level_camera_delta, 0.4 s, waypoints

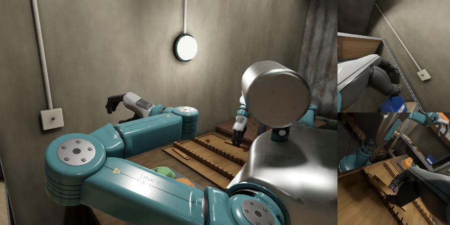R 354 510 1092, -2 100 -1, -63 -2 -77, 17, tips 15 30 124, 24 62 125, 6 62 125. L -150 221 662, -70 55 45, 57 81 -10, 31, tips 15 -24 124, 24 -70 125, 6 -70 125. Base. Camera 614, 0 30 95, 100 0 0

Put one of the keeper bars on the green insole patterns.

R391438396500448500485t501515495i499494498m499493497 L500500500500500500501t500500500i500500500m500500500
